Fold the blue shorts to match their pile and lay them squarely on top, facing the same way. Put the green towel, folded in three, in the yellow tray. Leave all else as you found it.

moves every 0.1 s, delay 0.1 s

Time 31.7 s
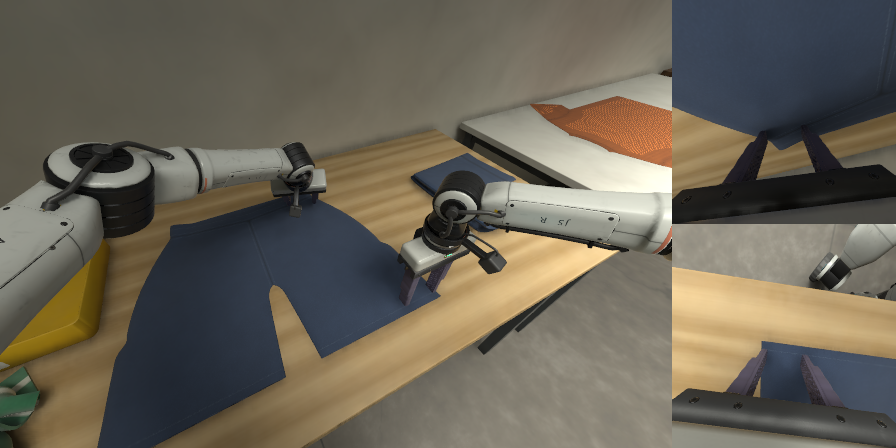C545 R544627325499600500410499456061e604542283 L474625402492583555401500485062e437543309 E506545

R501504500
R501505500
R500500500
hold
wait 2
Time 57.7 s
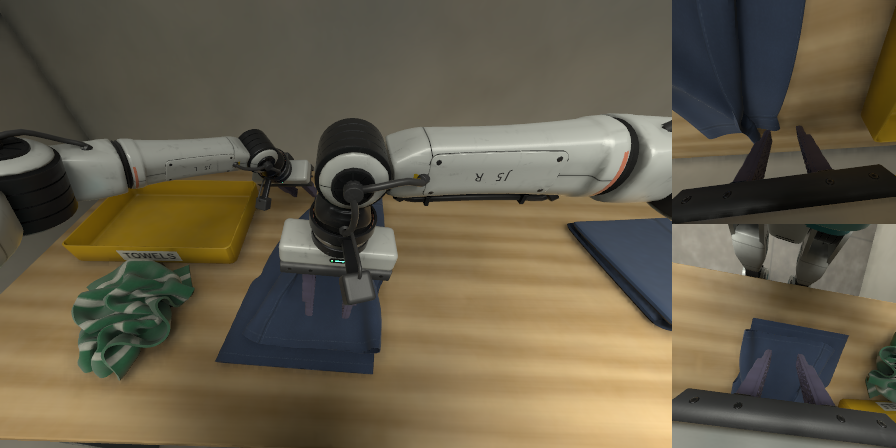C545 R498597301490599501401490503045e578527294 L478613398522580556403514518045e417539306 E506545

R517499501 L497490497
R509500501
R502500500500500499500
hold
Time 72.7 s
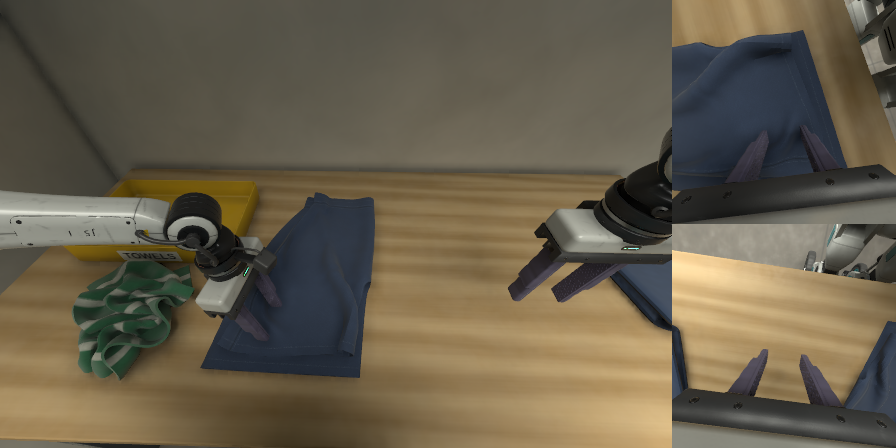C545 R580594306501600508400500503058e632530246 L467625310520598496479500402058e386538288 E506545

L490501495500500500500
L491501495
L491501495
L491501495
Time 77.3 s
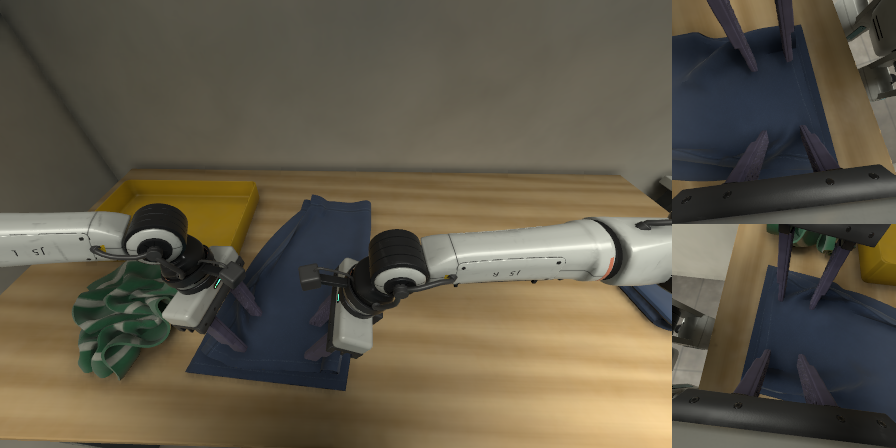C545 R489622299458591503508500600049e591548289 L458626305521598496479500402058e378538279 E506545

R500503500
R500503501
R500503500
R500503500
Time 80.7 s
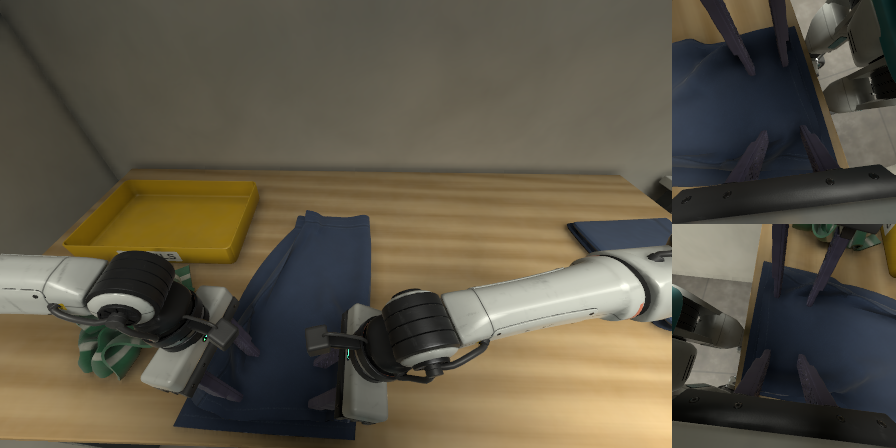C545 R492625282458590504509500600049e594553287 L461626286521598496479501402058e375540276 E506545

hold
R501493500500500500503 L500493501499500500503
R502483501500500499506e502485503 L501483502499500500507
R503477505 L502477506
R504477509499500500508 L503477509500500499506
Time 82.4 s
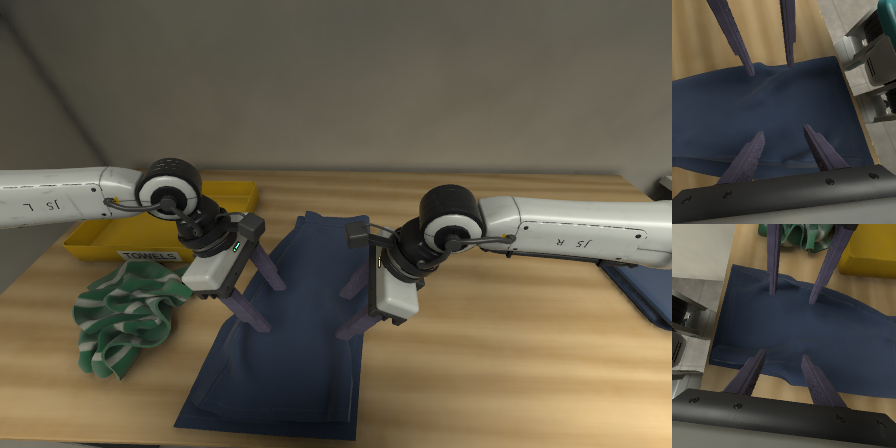C545 R503611306458591503511502599065e603542283 L471611310530595493483498402072e384535286 E506545

R514498535e497498502 L518498535499499498500
R514499537500501500500e496497503 L519498537500499497500
R515499540500501500500 L519498539500499497500
R515498541500501500504 L520499541500499497503
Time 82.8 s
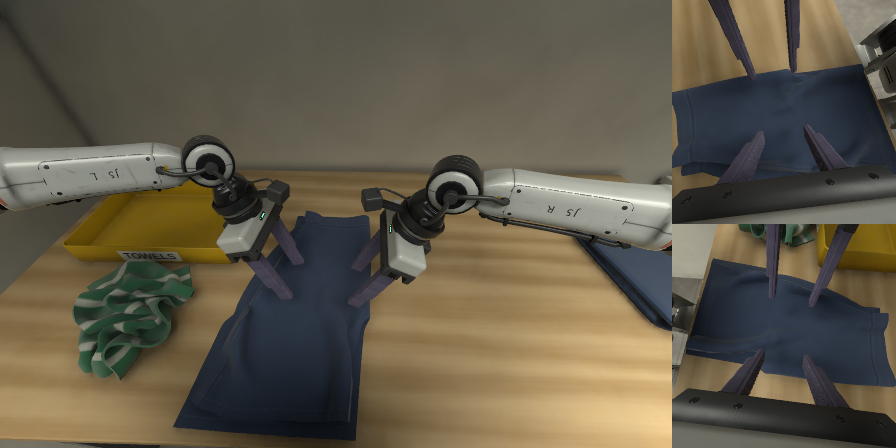C545 R510610323458591503512502599069e603541284 L480610327534594491484497401072e393536294 E506545

R516499543 L521500543500499497500e532503519
R517500545500501500500 L522499545500498497504
R518500547 L524499547500498497500
R518499548500501499500 L524500547
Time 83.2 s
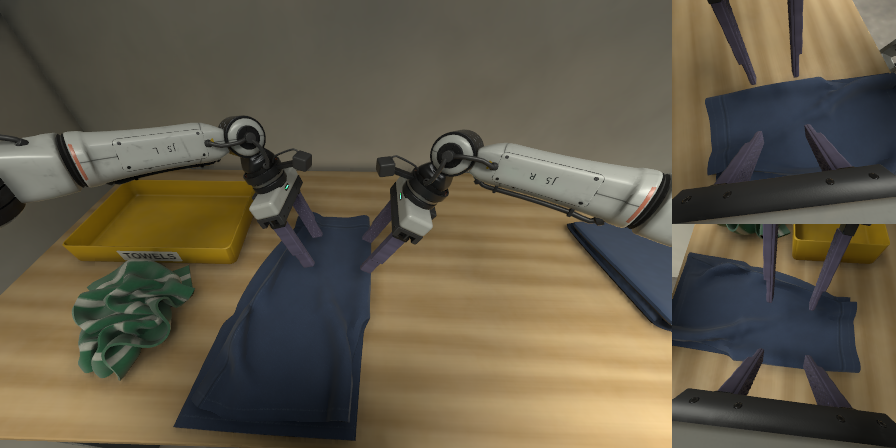C545 R516609340458591502512503599073e598543287 L488610343538592490485496401076e408538302 E506545

R515500541 L520500540501499498500
R511500530501501500503 L514500529501499498500
R505500515 L507500515
R502500505 L502500505
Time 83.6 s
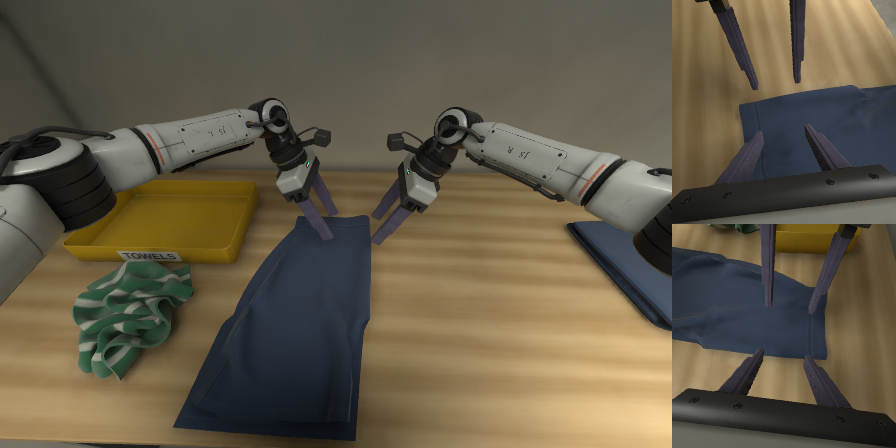C545 R523609359458591502513504599073e587544292 L498610362542590490486495401076e427541308 E506545

hold
hold
hold
hold
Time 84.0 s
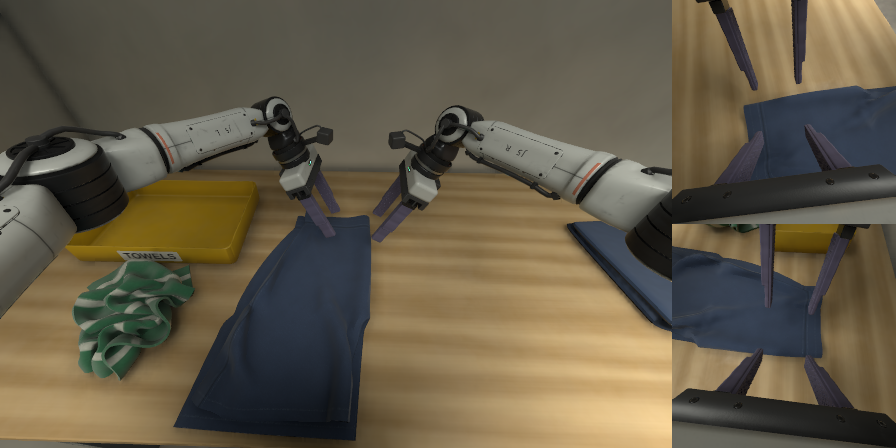C545 R524609361458591503513503599076e586544292 L498610364542590491486496401076e428541308 E506545

B504500504
B515500514
B527501524
R499502502 B530501526
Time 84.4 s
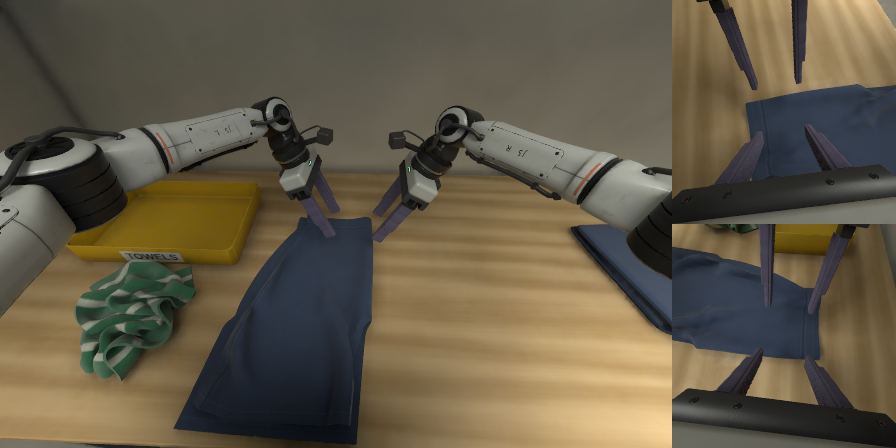C544 R524609361458591503514503599076e586544293 L498609364542590491487497401076e428541309 E506545

B520500518
hold
hold
R500498499500500500500
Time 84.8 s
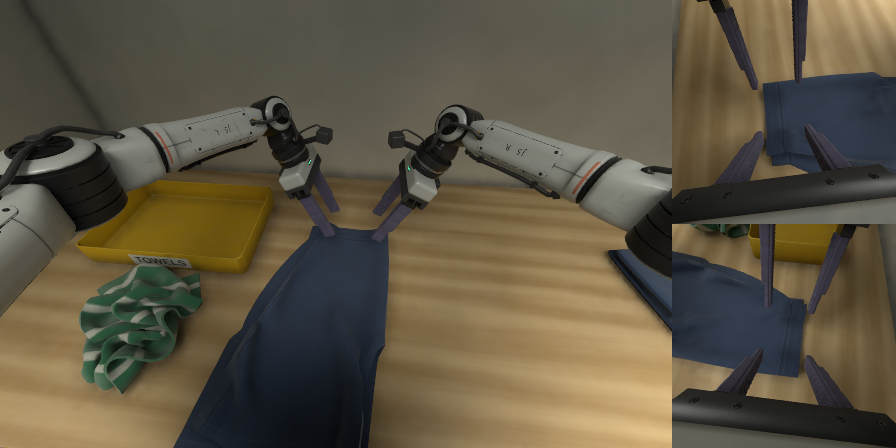C545 R524610360458591502514504599076e586543291 L498610363542590490487496401076e428541307 E506545

R500501501
hold
hold
hold
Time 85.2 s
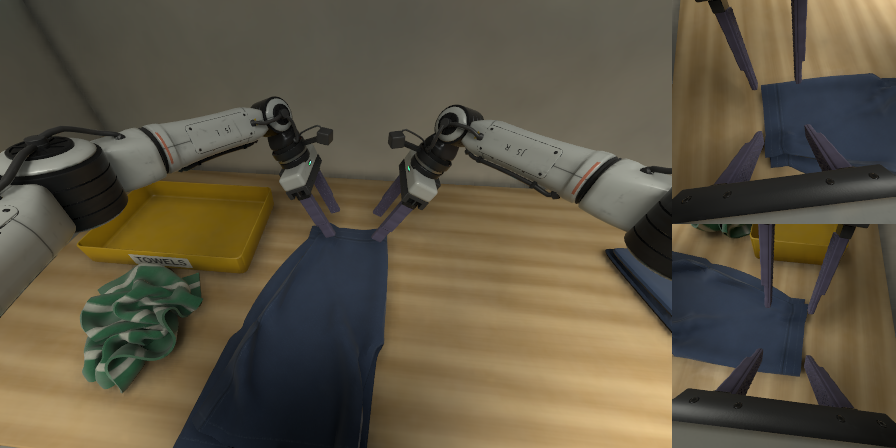C545 R524609361458591502514504599076e586543292 L498610364542590491487496401076e428541308 E506545

hold
R500504501 L500504501
R501509501 L500509501
R500515502 L500515502
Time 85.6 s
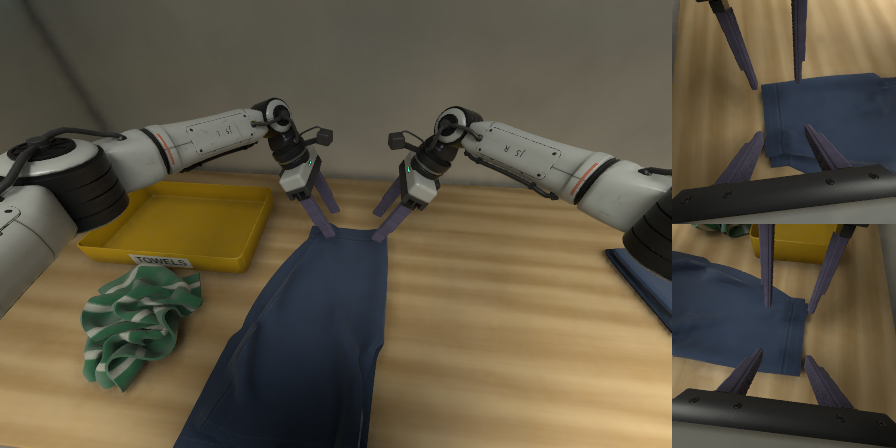C545 R524610361458591502514504599076e586544292 L498611364542590491487496401076e428541308 E506545

R500519503 L500518503
R501520504 L500520503
R502519504 L500519503
R500516502 L500515503
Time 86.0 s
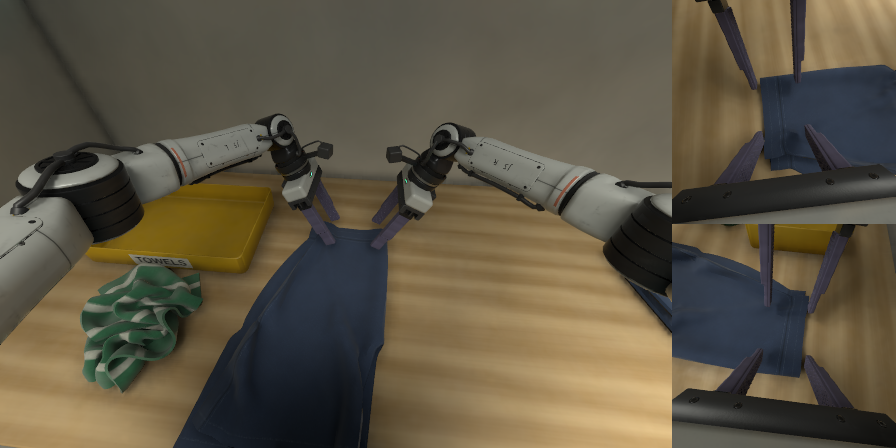C545 R524618362458591502514504599076e583548292 L498619365542590491486496401076e431545308 E506545

R500511502 L500510502
R501506501 L500506500
R500502500
hold
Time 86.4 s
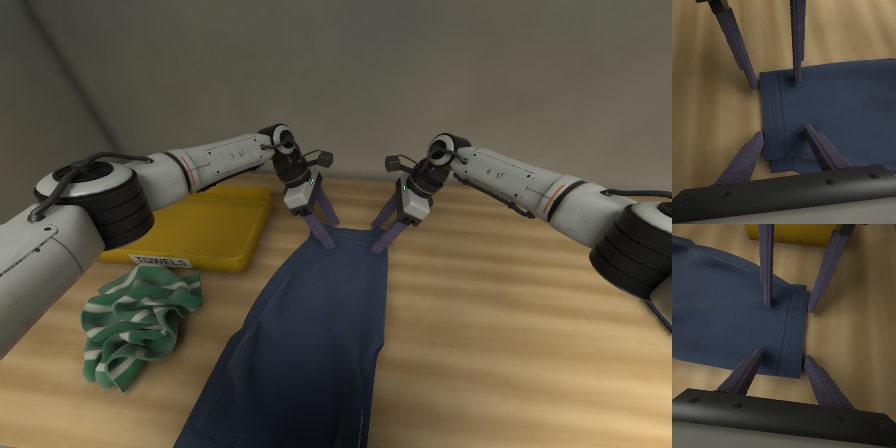C545 R524623363458591502514504599076e581550293 L498623366542590491487496401076e433548308 E506545

hold
R500501500 L500500501
R500502500 L500501501
R500503500 L501503500
R500503500 L500503500
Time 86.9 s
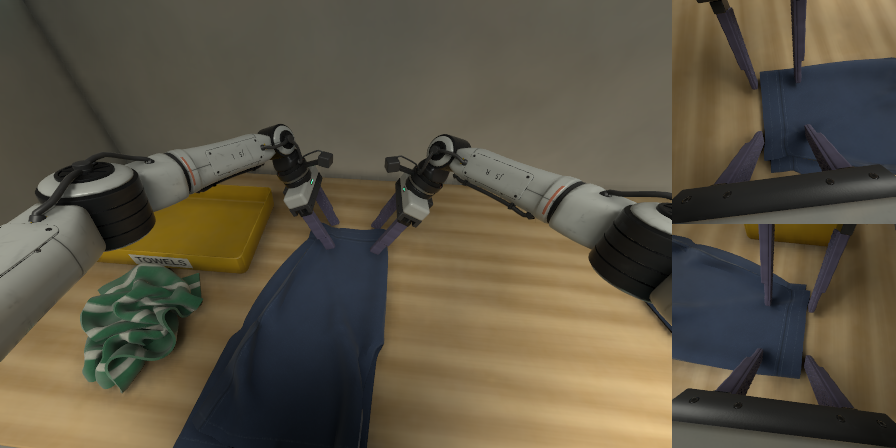C545 R524623363458591502514504599076e581550293 L498623366542590491487496401076e433548308 E506545

R500503500 L500503500
R500503500 L500503500501500500500
R500503500 L500503500
R500503500 L499503500
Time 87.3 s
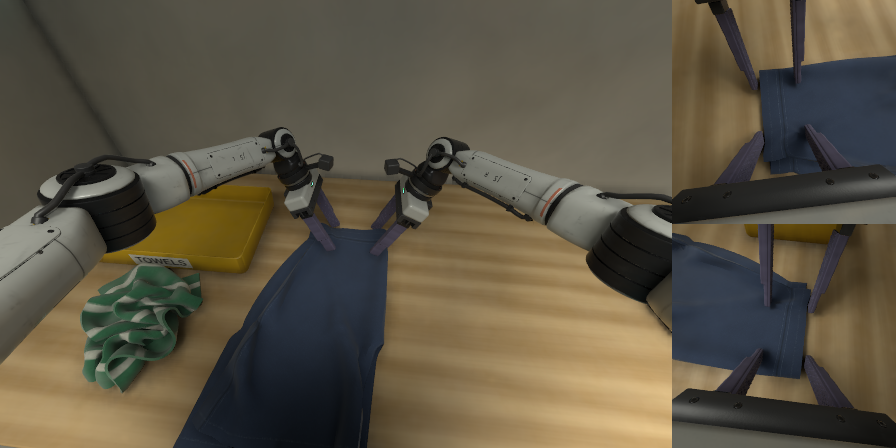C545 R524625363458591502514504599076e581551292 L498625366542590491486497401076e433549308 E506545

R500503500 L500504500
R500504500 L500504500
R500504500 L500503500
R500505500 L500504500
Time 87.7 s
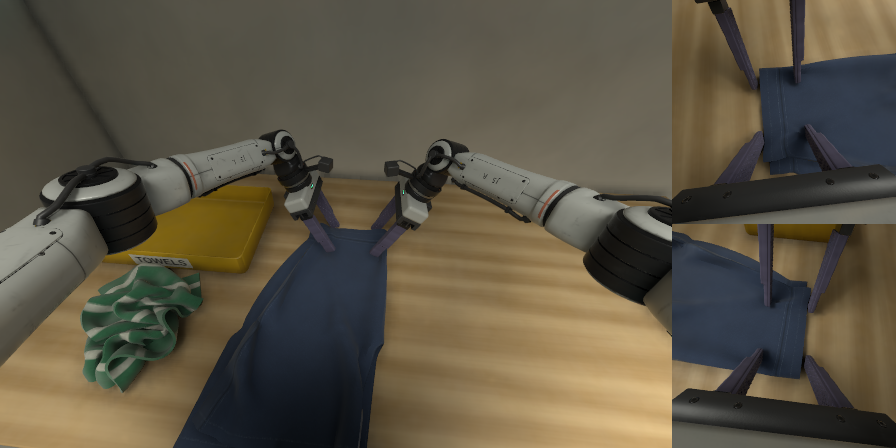C545 R524626363458591503514504599076e581552293 L498626366542590492486497401076e433550308 E506545

L500505500
R500500500 L500500500
hold
hold
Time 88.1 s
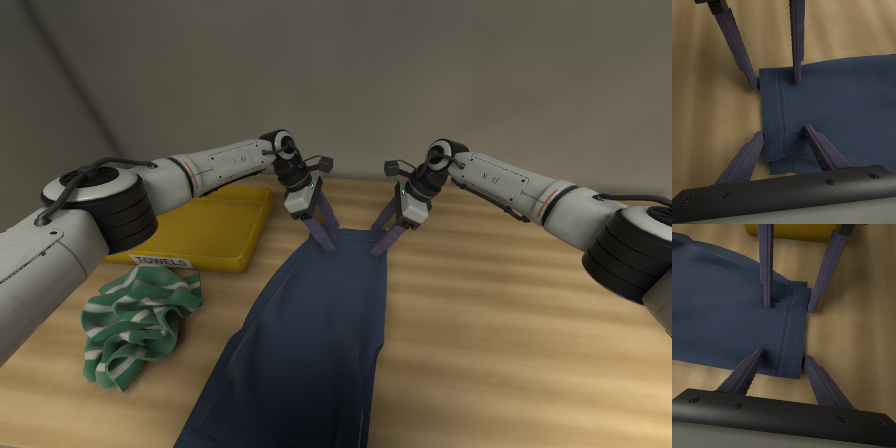C545 R524625363458591502514504599076e580552293 L498625366542590491486497401076e434550308 E506545

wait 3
L500501500
R499502500 L500502500
hold
L501503500
R499502499501500500492 L501503499500500501490
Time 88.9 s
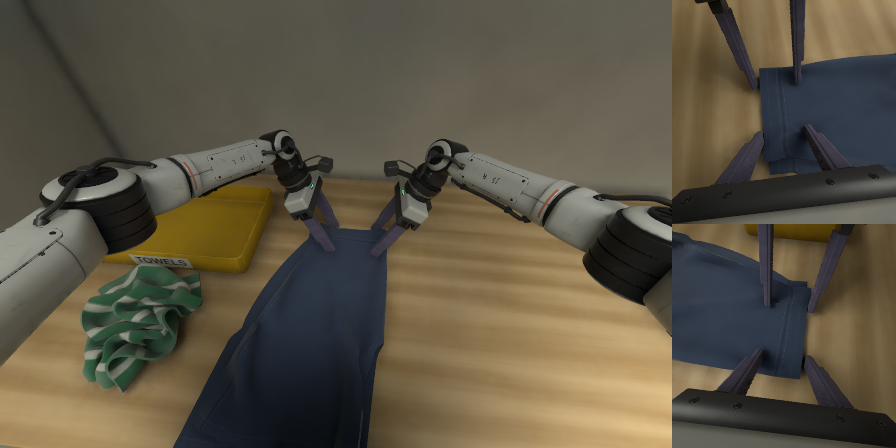C545 R524626363458591502514504599076e580552293 L498626366542590491487497401076e433550308 E506545

R499502497500500500500 L500503497500500501490
R500502496499500500484 L500503496500501500490
R499502496 L500503496
R500502497500500500490 L500503495499500500500
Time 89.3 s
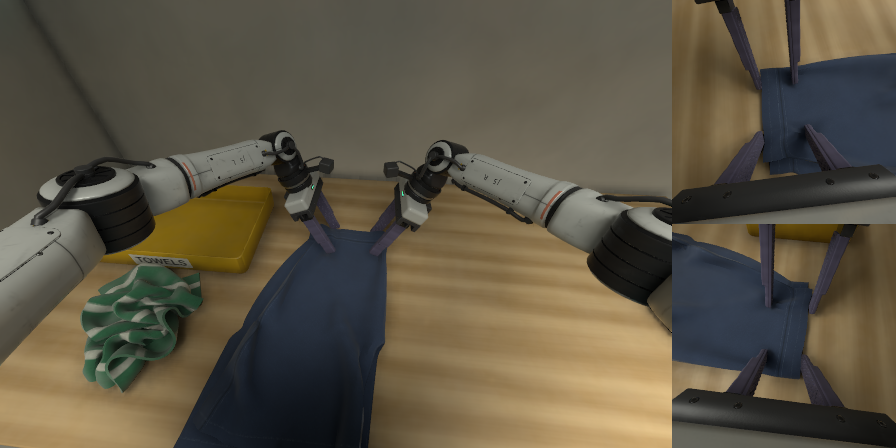C545 R524625361458591502514504599060e582552292 L498626365541591491486496401068e433550308 E506545

R500503496500500500490 L500503495499500500490
R500503496500500500491 L500503495499500500490
R500503495499500500500 L500503496500500500490
R500503496499500500493 L499503495500500501490
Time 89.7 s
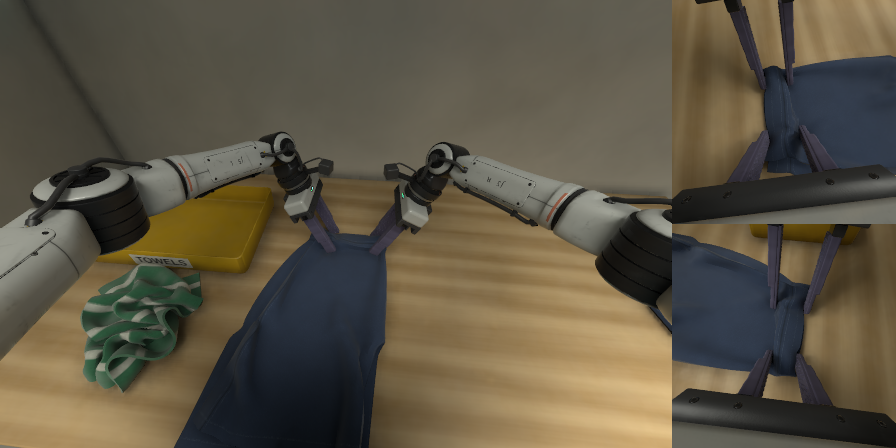C545 R524625360457590501514505599042e583552292 L498626363542590490486495401047e431550308 E506545

R500503495 L499503495499500501490
R500503496500500500491 L500503495499500500490
R500503496 L500503496499500500490
R500504496499500500493 L499503495499500500490
